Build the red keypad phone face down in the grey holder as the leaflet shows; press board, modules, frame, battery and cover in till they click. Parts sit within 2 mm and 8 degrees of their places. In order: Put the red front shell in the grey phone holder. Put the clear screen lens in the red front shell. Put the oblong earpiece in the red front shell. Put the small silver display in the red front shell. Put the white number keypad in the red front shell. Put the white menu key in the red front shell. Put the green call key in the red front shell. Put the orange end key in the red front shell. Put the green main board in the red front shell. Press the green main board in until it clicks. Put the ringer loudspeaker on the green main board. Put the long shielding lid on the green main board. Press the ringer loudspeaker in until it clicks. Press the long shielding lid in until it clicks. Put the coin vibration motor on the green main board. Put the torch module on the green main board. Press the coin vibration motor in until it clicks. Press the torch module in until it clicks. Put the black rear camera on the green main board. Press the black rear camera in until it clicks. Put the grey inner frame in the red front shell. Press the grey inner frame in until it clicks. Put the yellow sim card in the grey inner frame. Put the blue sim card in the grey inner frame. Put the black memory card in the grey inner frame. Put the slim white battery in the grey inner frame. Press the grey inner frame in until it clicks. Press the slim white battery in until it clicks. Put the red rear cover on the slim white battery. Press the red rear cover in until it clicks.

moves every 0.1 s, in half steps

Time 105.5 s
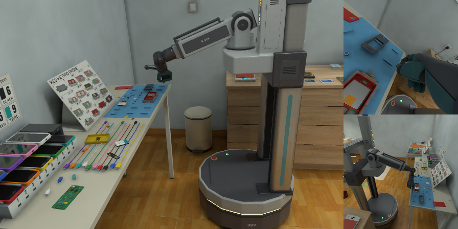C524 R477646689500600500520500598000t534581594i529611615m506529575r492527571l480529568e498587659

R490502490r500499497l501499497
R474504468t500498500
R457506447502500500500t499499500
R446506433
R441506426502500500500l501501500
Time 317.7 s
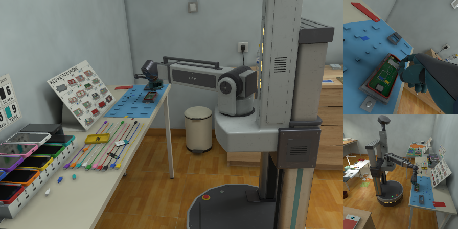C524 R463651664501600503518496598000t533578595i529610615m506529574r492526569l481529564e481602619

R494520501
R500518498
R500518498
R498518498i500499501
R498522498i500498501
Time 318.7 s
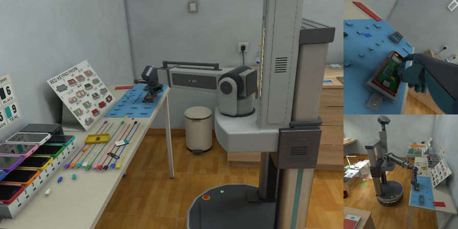C524 R463656664501600509518491598000t533578595i529617612m506529574r492526569l481529564e480608616

Ri501492504
R499518506i501491505
R499510506i501490505
R499500506i501489505
R499490506i500486506
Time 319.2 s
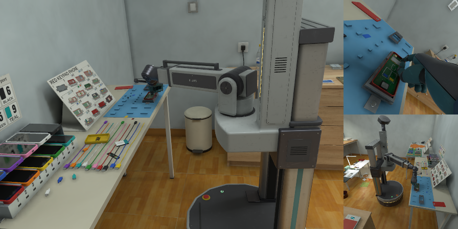C524 R463655664501600507518493598000t533578595i530612615m506529574r492526569l481529564e480607617

R499482504
R504478501i499490504
R518476497i499493502
R526480495i499503499
R529490494i500509497
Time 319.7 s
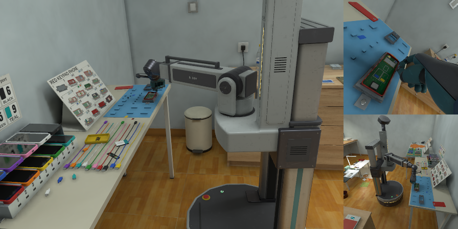C524 R467650664501600504518496598000t533578595i529602619m506529574r492526569l481529564e483601618

R524498496i500508497
Ri500505498
Ri500503498
Ri500502499
hold
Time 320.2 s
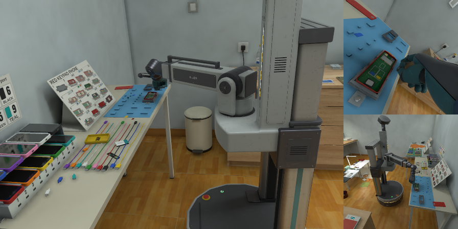C524 R470649663501600504518496598000t533578595i529610616m506529574r492526569l481529564e486601617

R486500503500498500500
R465500507500494500500
R449500512500490500500
R441502513500490502500
R451508509500492502500
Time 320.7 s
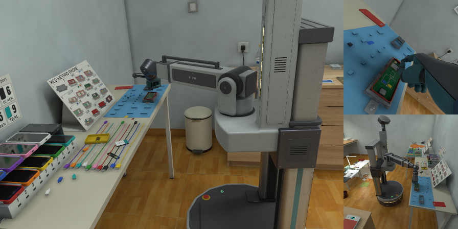C524 R459650666500600504512496599000t533578595i529611616m506529574r492526569l481529564e479601620

R474516503
R492516501500498500500
R500512500
R498508498500502500500
R492504500500510500500
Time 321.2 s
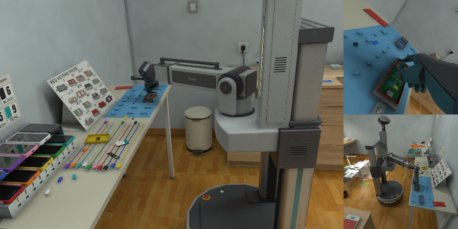C524 R457653666500600504512496599000t533578595i529611616m506529574r492526569l481529564e476603620

R486502501500516500500
R484500501500518500500
R486500501500516500500
R490500500500514500500
R494500501500510500500
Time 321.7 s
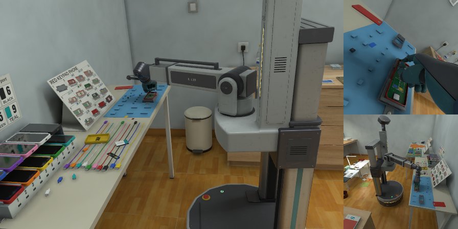C524 R454653666501600504526496596000t533578595i529611616m506529574r492526569l481529564e470603621

R496500501
R498498500
hold
R504490497
R515480495
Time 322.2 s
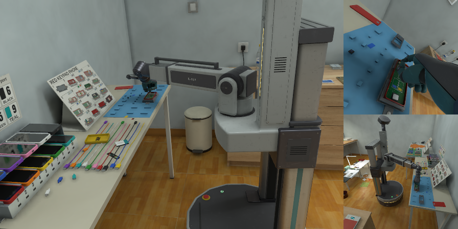C524 R454651666501600503527496596000t533578595i529611616m506529574r492526569l481529564e469603621

R525480493
R531492490
R525500491
hold
hold
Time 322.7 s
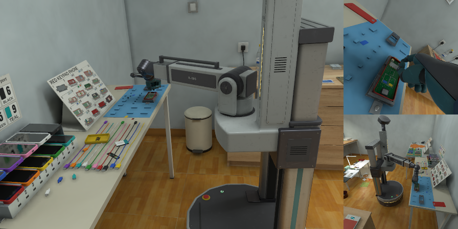C524 R460649664500600504527496596000t533578595i529611616m506529574r492526569l481529564e475600619

R498502500
hold
hold
R480500504500510500500
R461502507500518500500
R455506511500520498500
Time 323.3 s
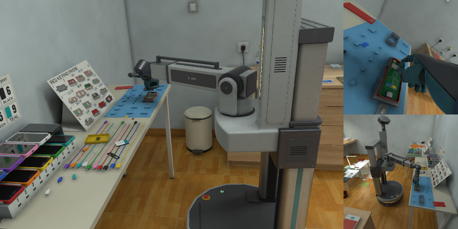C524 R456650665501600503534496594000t533578595i529611616m506529574r492526569l481529564e470601621

R461510509500520498500
R476514504500512500500
R490514502
R498510500
R500504498
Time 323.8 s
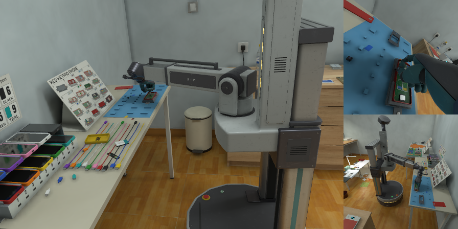C524 R451653666502600503542496590000t533578595i529611616m506529574r492526569l481529564e462603623

hold
R500500500500498500500
R504502499500490500500
R508502499500484500500
R512500498500480500500
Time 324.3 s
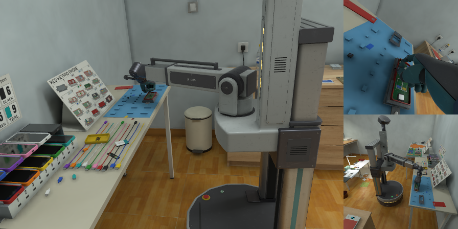C524 R452653666501600503536496593000t533578595i529611616m506529574r492526569l481529564e465604622

R512500498498478500500
R510500498498478500500
R510500500500478500500
R510500500500478500500
R510502500500482500500
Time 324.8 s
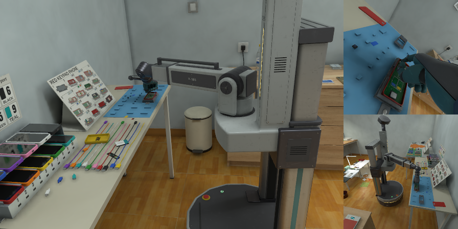C524 R455653666501600503516497599000t533578595i529611615m506529574r492526569l481529564e474603621

R506508499500490500500
R502514498500496500500
R498518498
R498522498
R498524500i500496501
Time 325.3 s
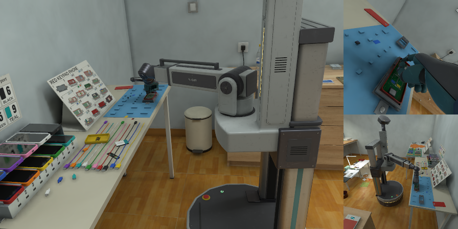C524 R456655665500600505511495599000t533578595i529615613m506529574r492526569l481529564e476605619

R498526500i500494502
R498526502
R498524502i500490504
Ri500488505
R499522504i500486506
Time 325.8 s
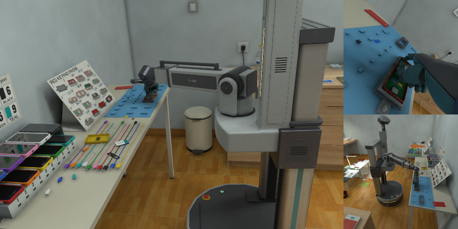C524 R456656665500600508511492599000t533578595i529617612m506529574r492526569l481529564e476607618

R499518504i501487506
R499514504i500484507
R499506504i501486507
R499496504i500485507
R498488502i500487506
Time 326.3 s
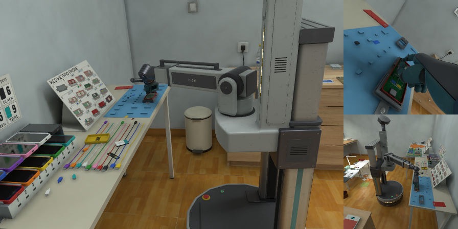C524 R456654666500600507511493599000t533578595i530612615m506529574r492526569l481529564e476606619

R500482502
R510478500i499492503
R522476498i499499500
R528486497i500507497
R528498499i500509496
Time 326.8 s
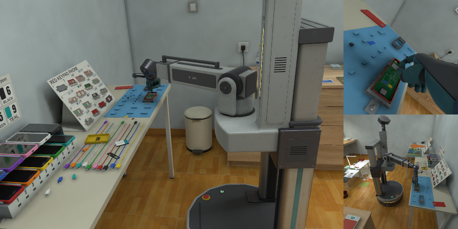C524 R461649665500600503511497599000t533578595i529603619m506529574r492526569l481529564e480600620

R518502499
hold
hold
Ri500501500
hold
Rt500493507i498500501m500500501
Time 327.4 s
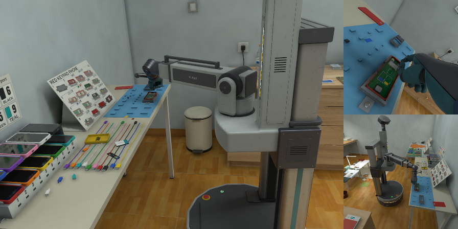C524 R463650665501600503511497599000t533578595i529610616m506529574r492526569l481529564e482600619

Rt496469523i493497502m500502504r500501501l501500500
Rt492445528i490494502m500504508r500502504l501501502
Rt487427521i489494502m501504508r499504508l502501502
Rt486437507m501504507l501503505
Rt489460499m500504506
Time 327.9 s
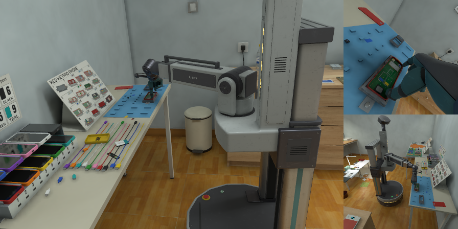C524 R463650665500600503511497599051t525503625i516604618m507534584r491530576l482530568e482600619

Rt492476496r500501501
Rt490483495r500501501
R498498498t489489497i500498501r500501501l501501502
R482488499t491496498i500495502
R462480503t492501498i500492502
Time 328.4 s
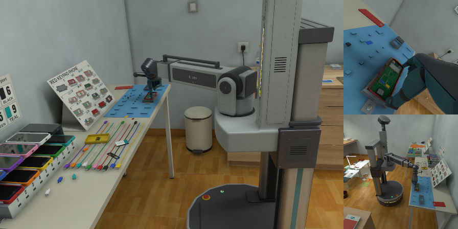C524 R460648666500600503511497599060t516494622i516601619m506536587r491531578l482532570e480600620

R435484512498500500500t498510500i500491503
R412494519t499510498i499491501
R402500521498500500500t500511492i500492497
R402502521498500500500t500510488i500491491
R406502520498500500500t500508489i500490487
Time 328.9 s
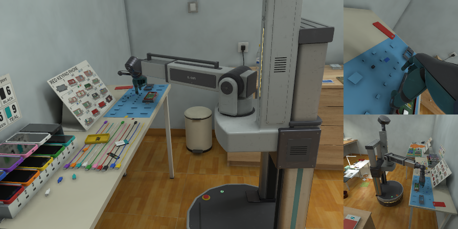C524 R436647671501600501512499599036t515511613i515586616m506536587r491531579l482532570e459597627

R416502516498500500500t501508491i501490487
R441510511498502502500t501509494i501490492
R467518506t502510495i502490496
R486512503t501511497i501490499
Rt501511498i501491499
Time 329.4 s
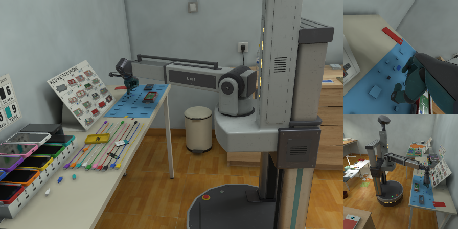C524 R425649673500600500513500599014t517524605i517570606m506536587r491531579l482532570e445599631

Rt501511499i501493499
Ri501495499
R500502500t500504500i501495499
Rt499494499i500498499m500500499r500500499l500501500
Rt500497499i501495498m500498496r500499496l501500497
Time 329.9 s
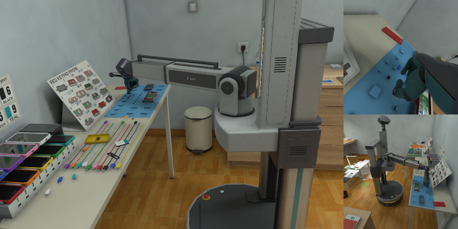C524 R425649673500600500513500599004t517531604i518563604m506536586r491531578l482532570e446600631

Rt500498500i500499500m500501500r500500499l500501500
Rt500503501m500501501
Rt500504501
Rt500501499i500497499m500499500r500500499l501500501
Rt500501500i500499500m500500501r501500500
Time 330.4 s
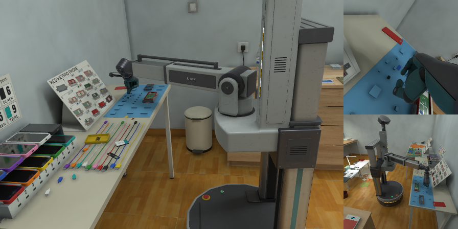C524 R425649673500600500513500599001t518533604i519561604m506536586r491531578l482532570e446600631

R492510500t500500499r500500499
R480524502500504500500t500501501i500501501r500500501l500500501
R476532504500506500500t500501500r499500500
R480530504500506500500
R488524502
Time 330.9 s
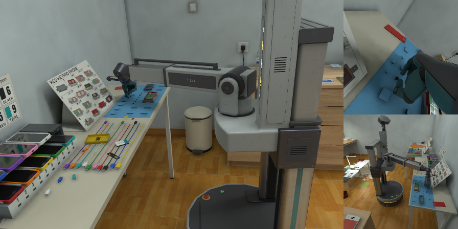C524 R421656674500600500517500599000t518534604i519562605m506536587r491531578l482532570e441605632

R496520501
R500514500
hold
hold
Rt500502500i500498499
Rt500505500i501495499
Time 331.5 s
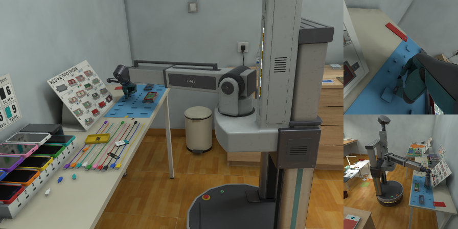C524 R421658674500600500517500599000t518535604i519561604m506536587r491531579l481532570e440607632

hold
Ri501495499
Rt500502500i500495499
Rt500499499i500498499m500500499l501500500
Rt500501498i500497498m500498496r501499496l501500497
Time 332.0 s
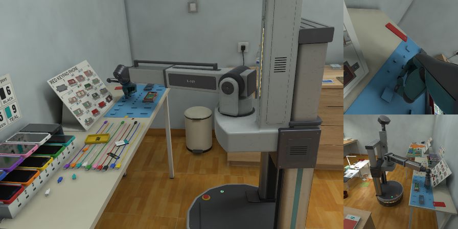C524 R421658674500600500517500599000t517537604i519555604m506536587r491531578l482532570e440607632

Rl502499496
Rt501505498i501497498m500498496r500499496
Ri501496498m500498496r500499496l502499496
Rm500498496r500499496l501499496
Rt500504498m500499496r500499496
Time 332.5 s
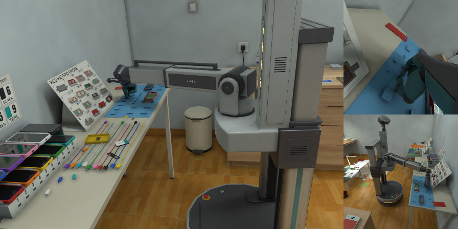C524 R421658674500600500517500599000t518538604i520555603m506533580r492530572l483530563e440607632

Rm500499496r500499496l501500497
Rm501499496r500499496l501500497
Rm501499496r500499496
hold
Rm500500497r500500497l500501499
hold
R498500500
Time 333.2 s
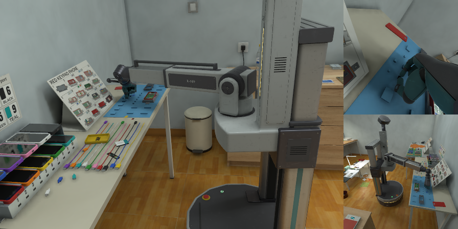C524 R421658674500600500517500599000t518538604i520555603m507532573r492529567l483531559e440607632

hold
Rr500500497
R500498498
hold
hold
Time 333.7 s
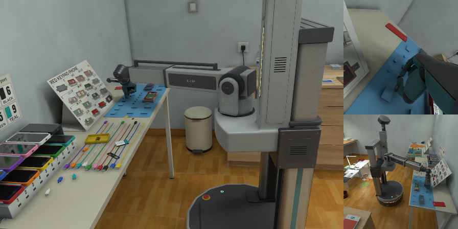C524 R421658674500600500517500599000t518538604i520555603m507532573r492529566l483531558e440607632

R498500500
R498498500
hold
R500498500
R500496500
R504490499
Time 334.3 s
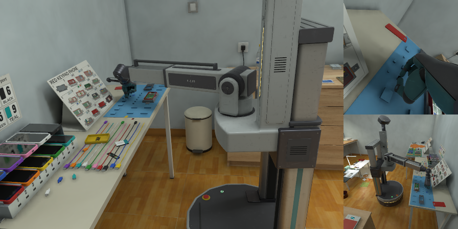C524 R421657674500600500517500599000t518538604i520555603m507532573r492529566l483531558e440606632

R508486499
R516482497
R522480496
R514486497
hold
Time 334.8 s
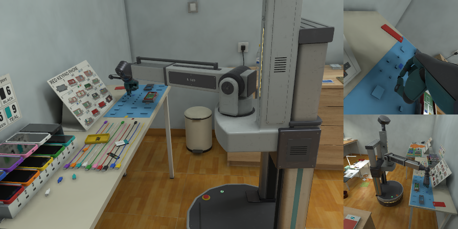C524 R425653673500600500517500599000t518538604i520555603m507532573r492529566l483531558e444603631

hold
hold
Rt500503498i500498499
Rt500501500i500499500r500500499
Rt500499500i500501500r500500501l501500500
Rr499500500l500500499
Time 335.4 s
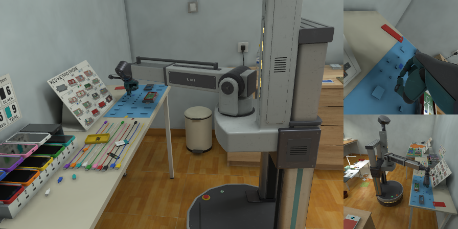C524 R425653673500600500517500599000t518538604i520555604m507532573r492529566l483531558e444603631

Rt500498500r500500499l499500500
Rt500496501i499505501m500501505r500500503l500500502
Rt500496500i499506501m499502509r500502505l500500508
Rm499502510r500501506l500500506
Rt500500499m500501503l500499506
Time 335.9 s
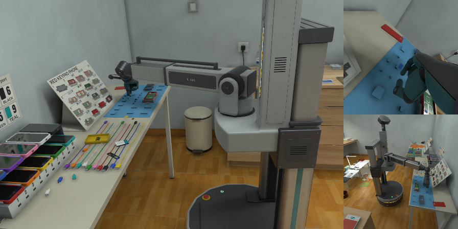C524 R425653673500600500517500599000t518533604i519561604m506534581r492530571l482531563e444603631

Rm500501503r499501503l500500505
Rm500501503r499501503
Rr499501503
Rm500501503r500501503l500501502
Rm500501502l500501502
Rm500501502
R500498498l500501502
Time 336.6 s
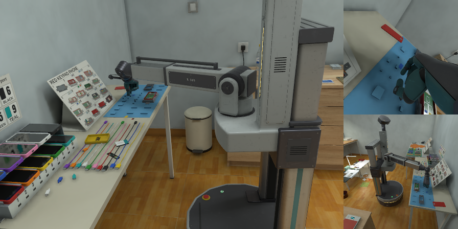C524 R425653673500600500517500599000t518534603i519562605m507536586r491531578l482531569e444603631

R499490496
R499482496
R499488496
hold
hold
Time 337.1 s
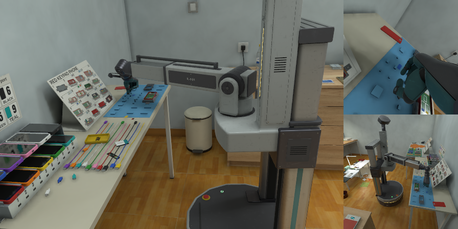C524 R425650672500600500517500599000t518534603i519562605m506536587r491532578l481532570e444600630

R500498500500502498500
R498486500500508498500
R498474498500514500500
R495480495500522500500
R495492493500530500500
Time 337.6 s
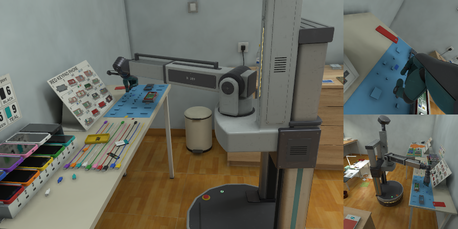C524 R424646672500600500527500596000t518534603i519562605m506536587r491532578l481532570e441597631

R495500495500532500500
R495502495500532500500
R495500495500532498500
R495502495500530498500
R497514496500522500500
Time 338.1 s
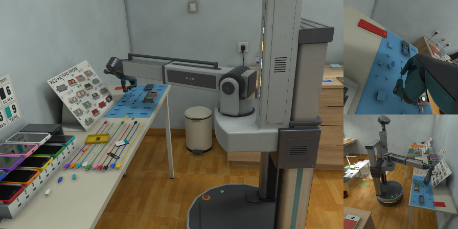C524 R423647671500600500555500584000t518534603i519562605m506536587r491532578l481532570e432597632

R497526496500510500500
R498518498
hold
hold
R500486502500490500500
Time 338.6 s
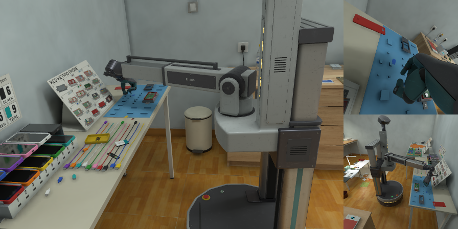C524 R423650670500600500558500581000t518534603i519562605m506536587r491532578l481532570e431600632

R501474504500476500500
R501480506500458500500
R500494508500446500500
R500500510500440500500
R502500512500438500500
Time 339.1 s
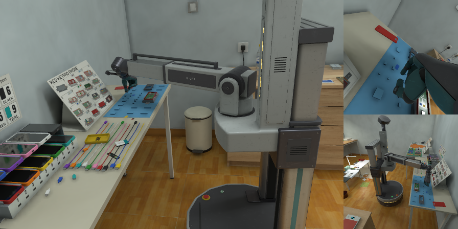C524 R423647672501600499522500598000t518534603i519562605m506536587r491532578l481532570e441597631

R502500510500438502500
R502500510500440502500
R502500510500442500500
R500502510500446502500
R499514506500462502500
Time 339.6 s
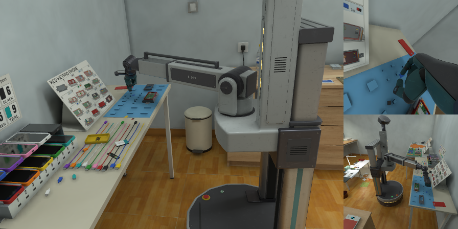C524 R424647675501600500467500594000t518534603i519562605m506536587r491532578l481532570e456597635

R501526504500480502500
R500520500
hold
hold
hold
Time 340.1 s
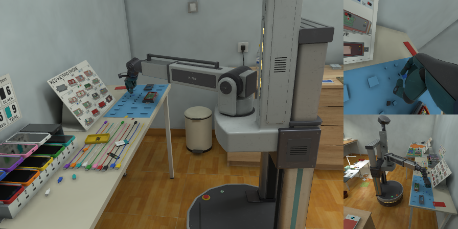C524 R424650675500600500458500591000t518534603i519562605m506536587r491532578l481532570e458600636

R491510496500510498500
R484522493500522498500
R484526493500524500500
R486524492500520500500
R491524496500512500500
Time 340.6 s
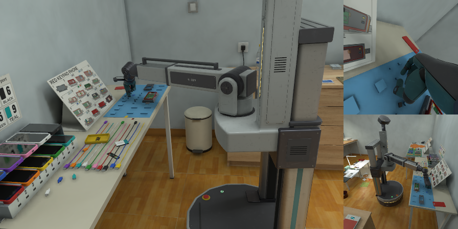C524 R421656674500600500475501597000t518534603i519562605m506536587r491532578l481532570e452604633

R496522499
R498514498
hold
R500500500
Rt500501501i500498500
Rt500504500i500495499
